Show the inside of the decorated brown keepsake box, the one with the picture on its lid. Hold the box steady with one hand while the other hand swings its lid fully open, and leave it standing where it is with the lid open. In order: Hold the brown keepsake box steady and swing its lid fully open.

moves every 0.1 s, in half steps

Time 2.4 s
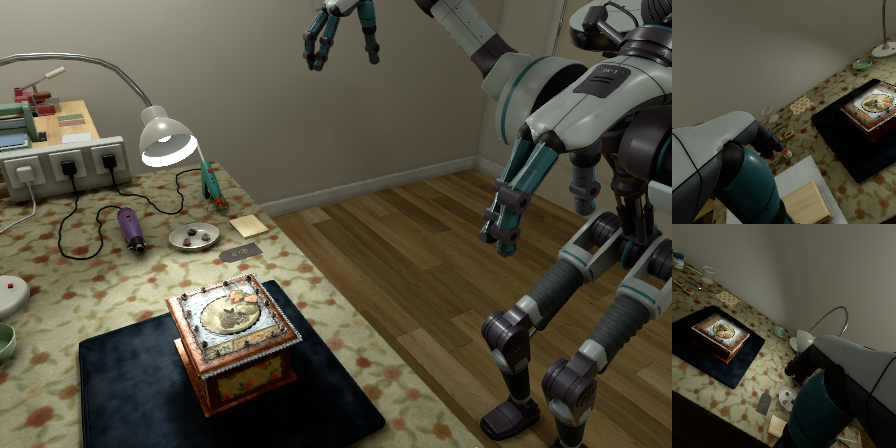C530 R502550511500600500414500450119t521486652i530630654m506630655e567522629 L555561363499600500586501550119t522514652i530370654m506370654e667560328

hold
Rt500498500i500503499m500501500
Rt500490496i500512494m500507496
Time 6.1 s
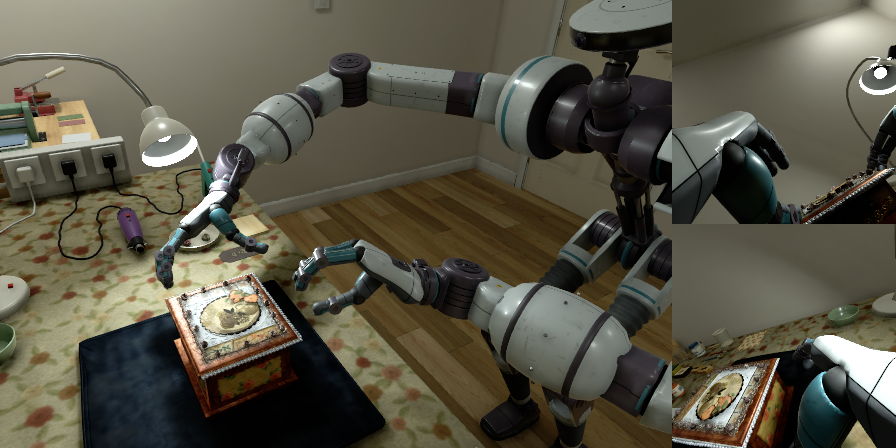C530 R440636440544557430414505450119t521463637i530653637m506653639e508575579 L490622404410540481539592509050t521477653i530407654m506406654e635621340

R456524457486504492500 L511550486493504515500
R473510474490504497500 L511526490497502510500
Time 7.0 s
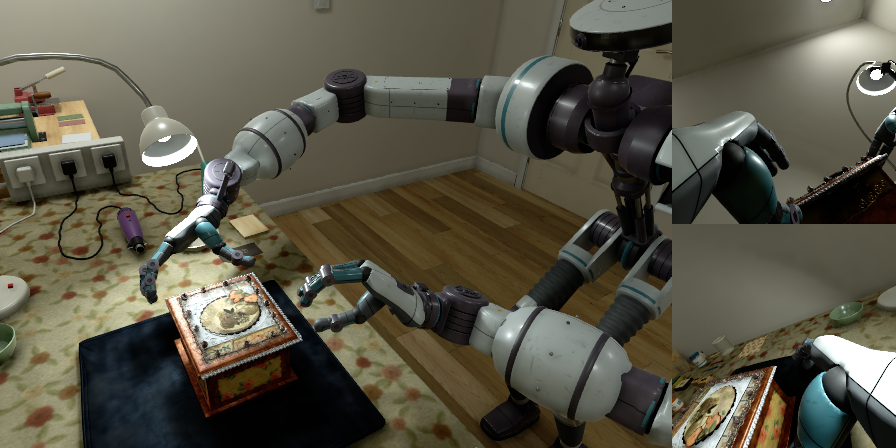C530 R436639434544552427413505451119t521463637i530653637m506653639e505584572 L491627402408534481534594507050t521477653i530407654m506406654e640628341

R516532470500498500500 L482516499
R521538461 L478518498500498500500e483504508
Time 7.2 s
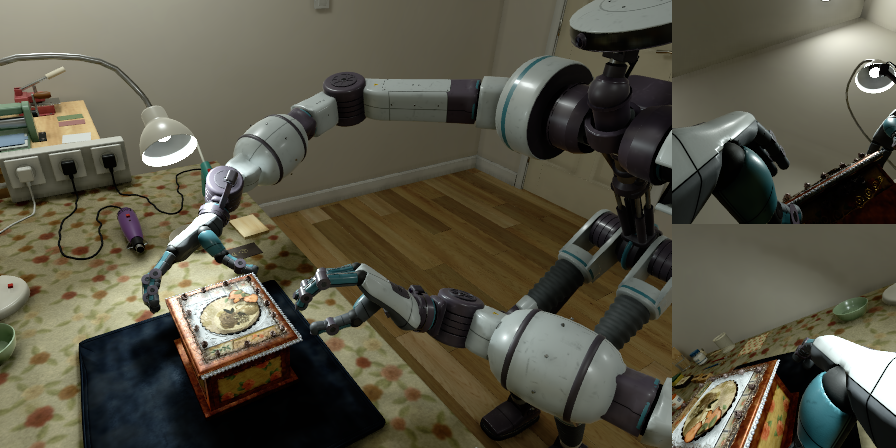C530 R438643430545552427413505450119t521463637i530653637m506653639e505586570 L489629402408534481534594507050t521477653i530407654m506406654e639629342

R525538459 L476516497
R527532460i500499500 L480510495
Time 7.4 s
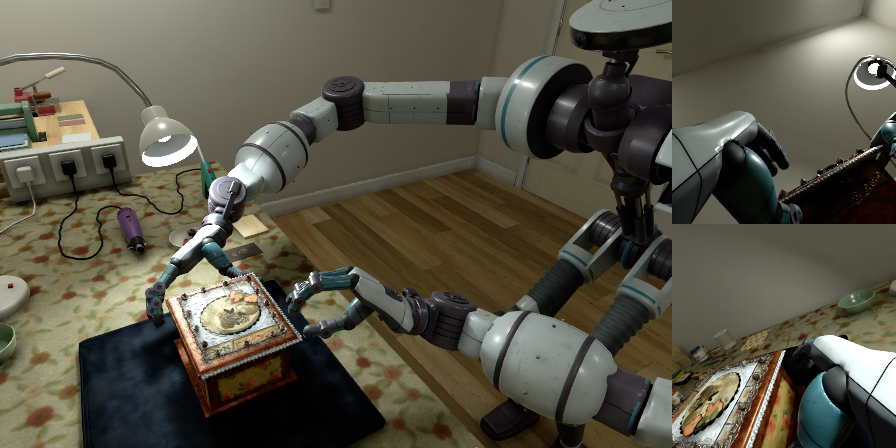C530 R441647426545551427414505450119t521463637i530653637m506653639e504588567 L487631402408534480533594507050t521477653i530407654m506406654e636629343

R522526467t500503503i500496503m500496503 L483508494
R516518474500498500500t500502501i500498501m500499500 L487504494
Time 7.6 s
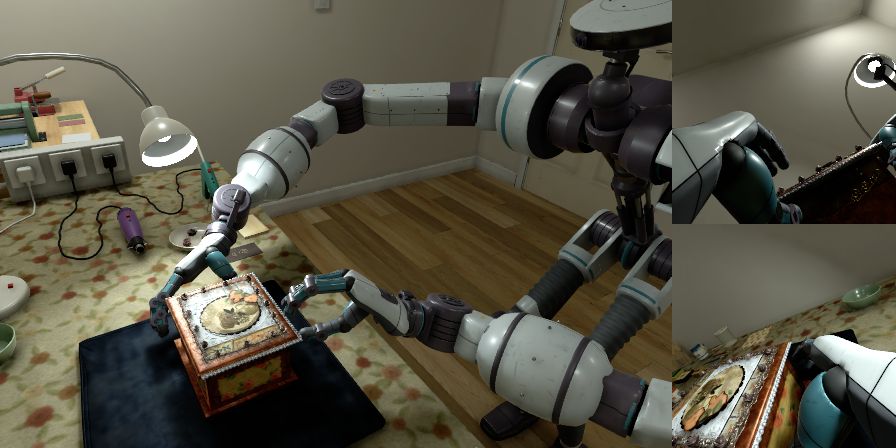C530 R443649423545552427414505450119t521464638i530651639m506651640e504589565 L485631401408534480533594507050t521477653i530407654m506406654e635629344

R509510485t500504502i500497501m500499500 L490502497
R503504495t500501502i500499502m500499502
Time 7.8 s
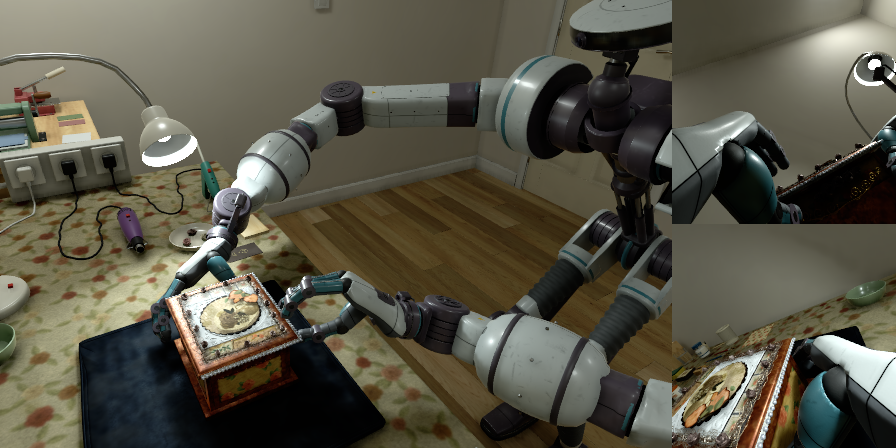C530 R444650421546552428414505449119t521466639i530649639m506651639e503590564 L484631401408534480534594507050t521477653i530407654m506406654e635630344

Rt500499500i500500501m500500501
Rt500501501i500498501m500498501
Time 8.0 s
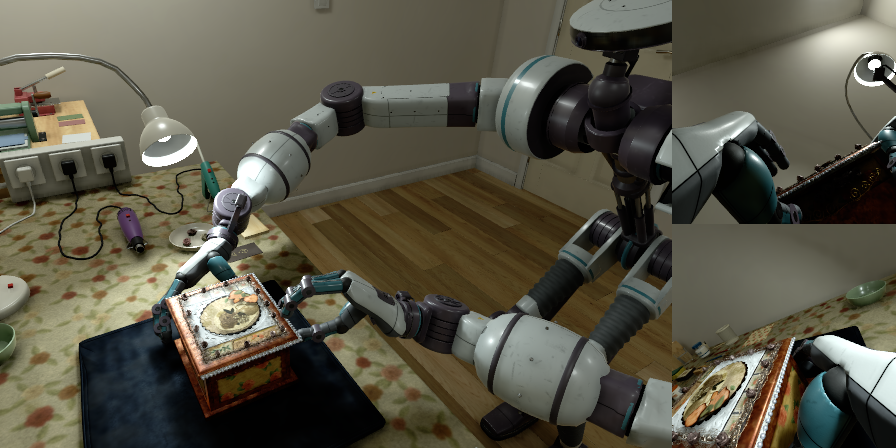C530 R444650421546551428414505449119t521465639i530649640m506651641e503591564 L484631401408534480533594507050t521477653i530407654m506406654e635630344

Rt500506503i500495502m500496501 L501500498
Ri500495502
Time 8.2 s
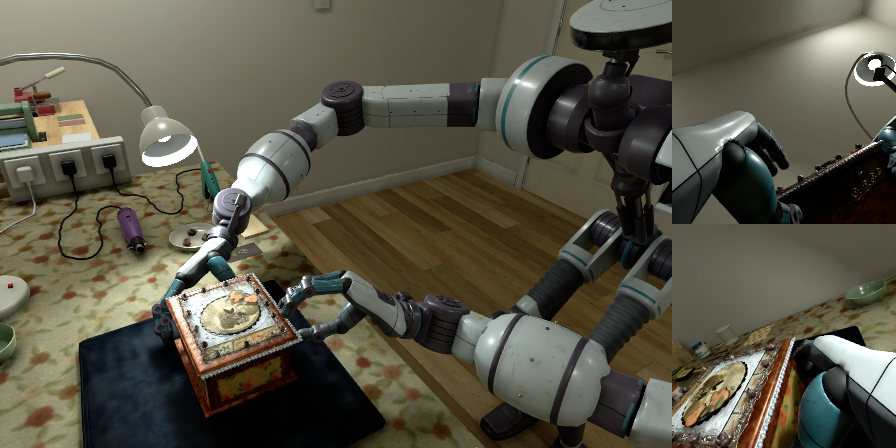C530 R444650421546552428414505449119t521469641i530646641m506648641e503590564 L484631401408534480534594507050t521477653i530407654m506406654e635630344

Rt500499500i500499502m500498503
Rt500501500i500497504m500496505
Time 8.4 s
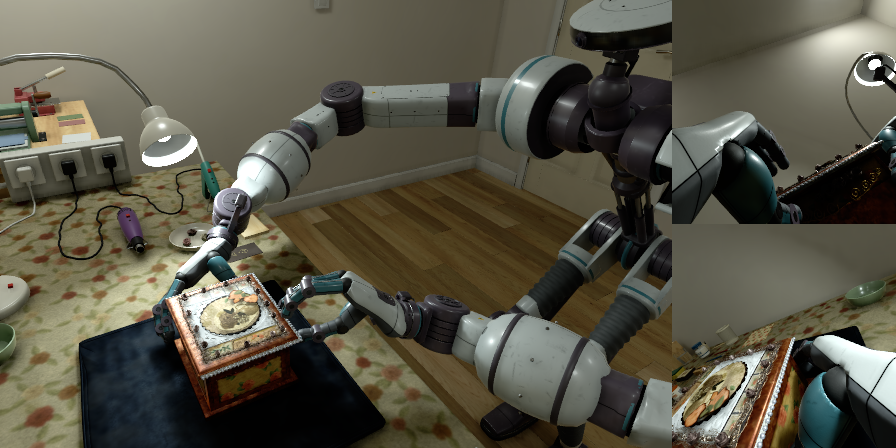C530 R444650421546552428414505449119t521470642i530646643m506647643e503590564 L484631401408534480533594507050t521477653i530407654m506406654e635630344

Rt500504502i500494505m500493506
Rt500509505i500490507m500490507
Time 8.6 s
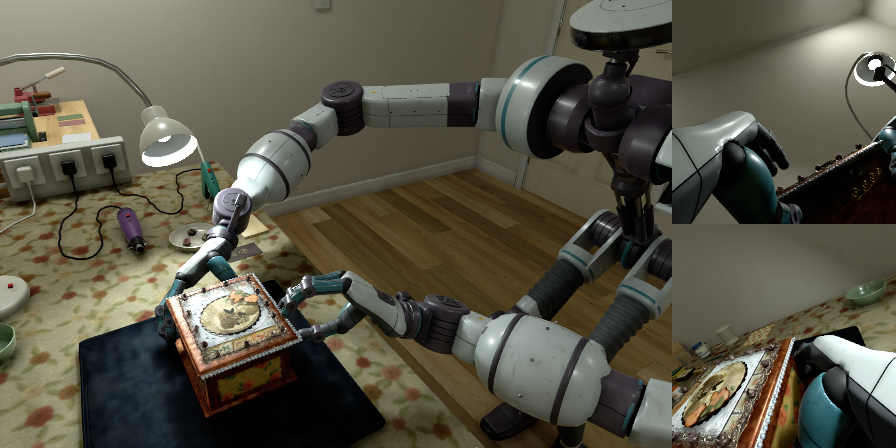C530 R444650421546552428414505449119t521473643i529641646m506642647e503590564 L484631401408534480533594507050t521477653i530407654m506406654e635630344

Rt500510507i500489507m500489507
Rt500508505i500495504m500489506
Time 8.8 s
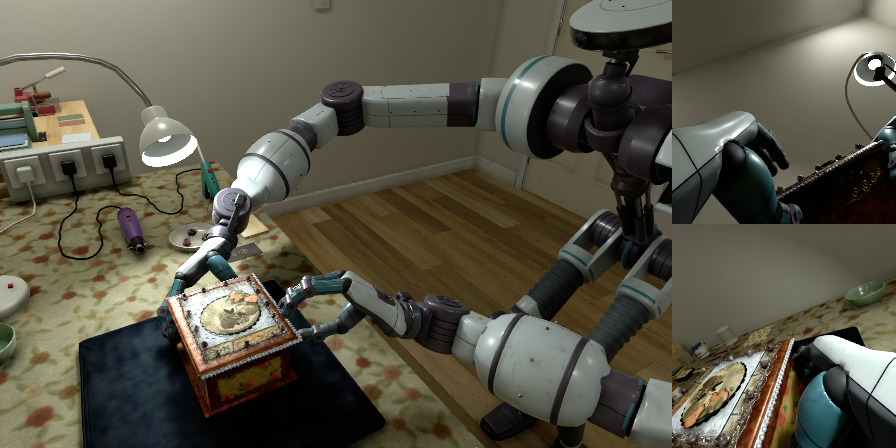C530 R444650422546551427414505449119t521475646i530640649m506636652e504590564 L484631401408534480534594507050t521477653i530407654m506406654e635630344

Rt501499499i500497501m500501499
Rt501501498i500494501m500503497
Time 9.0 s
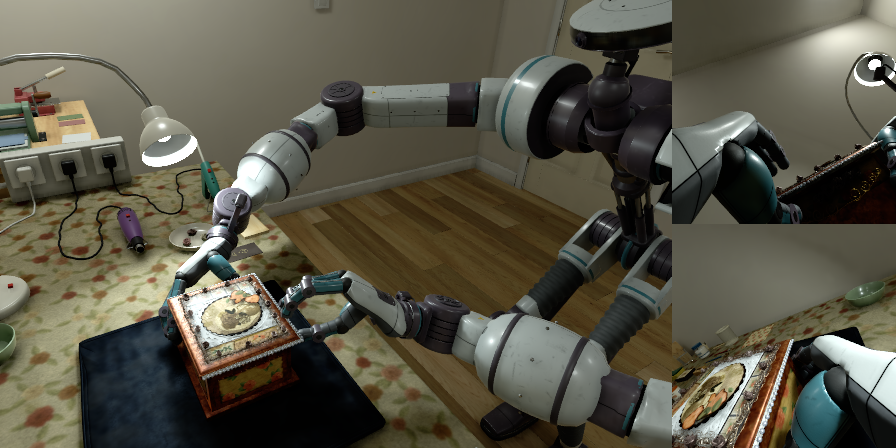C530 R444650421546552427414505449119t521474646i530639649m506636652e504590564 L484631401408534480533594507050t521477653i530407654m506406654e635630344

Rt501504500i500492502m500501498
Rt500506502m500498500
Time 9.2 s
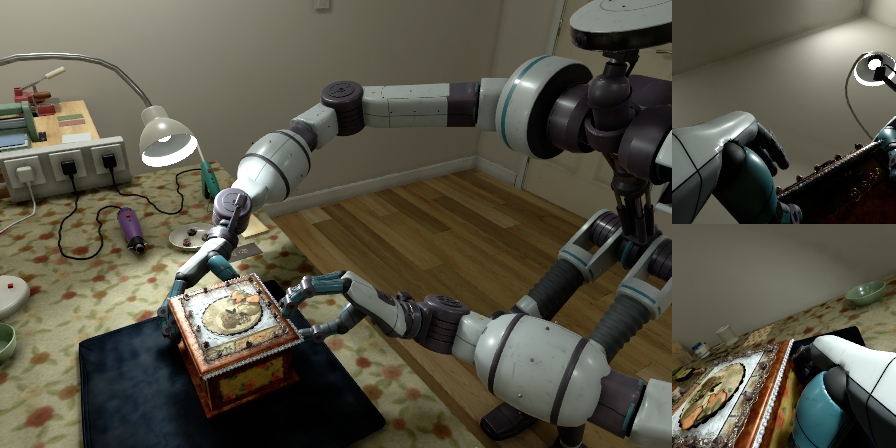C530 R444650421546551427414505449119t521476645i530636649m506637650e504591564 L484631401408534480533594507050t521477653i530407654m506406654e635630344

Rt500507503i500495503m500496502
Rt500507502
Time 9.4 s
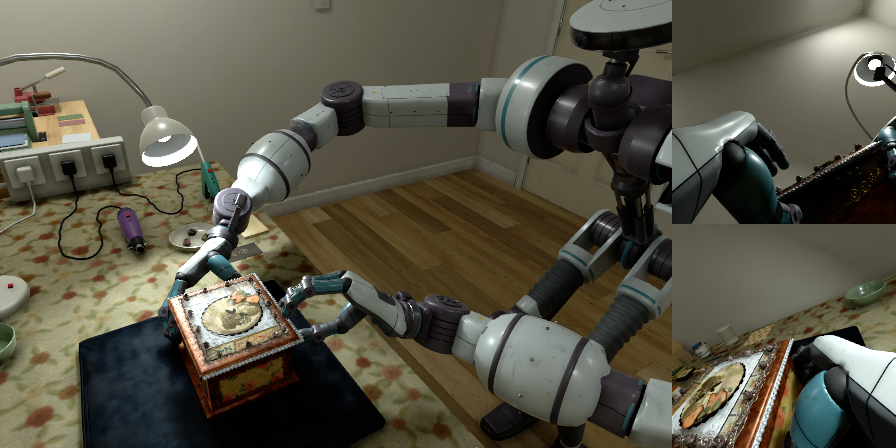C530 R444650421546551428414505449119t521478646i530638649m506635651e504590564 L484631401408534480533594507050t521477653i530407654m506406654e635630344

Ri499492503m500497501
hold
Rt501504502i499491503 L498500499
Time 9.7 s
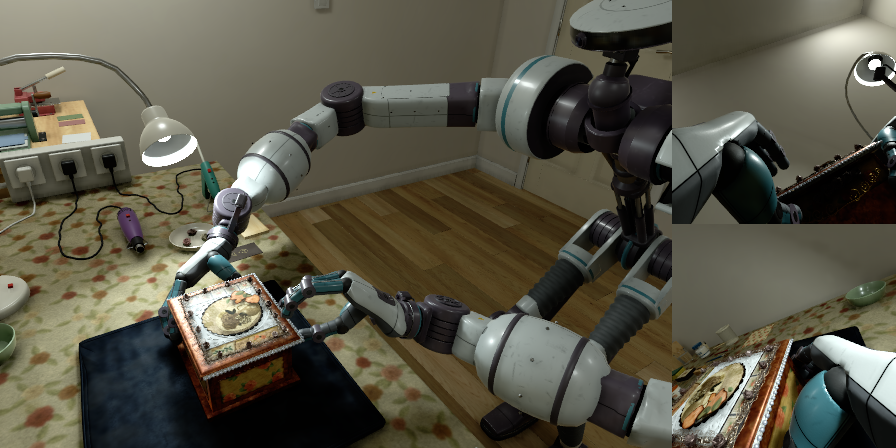C530 R444650421546552428414505449119t521479646i530637649m506635651e504591564 L484631401408534480533594507050t521477653i530407654m506406654e635630344

L496500495
L494500491
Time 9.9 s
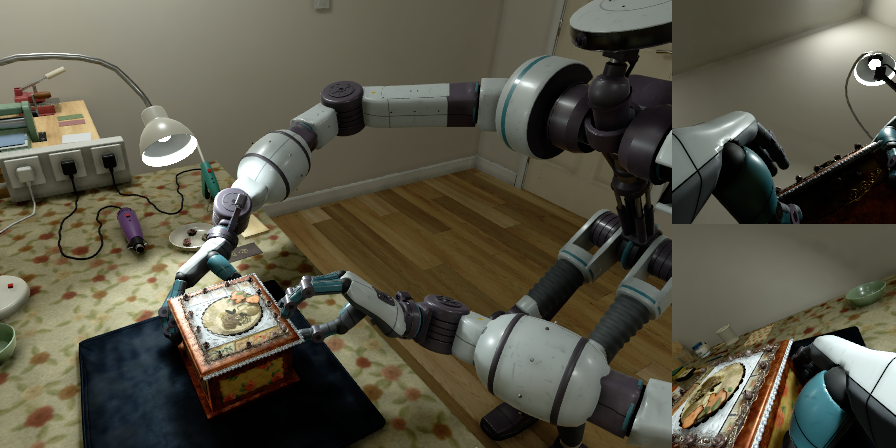C530 R444650421546551428414505449119t521478647i530637649m506635651e504591564 L484631400408534480533594507050t521477653i530407654m506406654e635630344

L491500488
L491496488500498500500
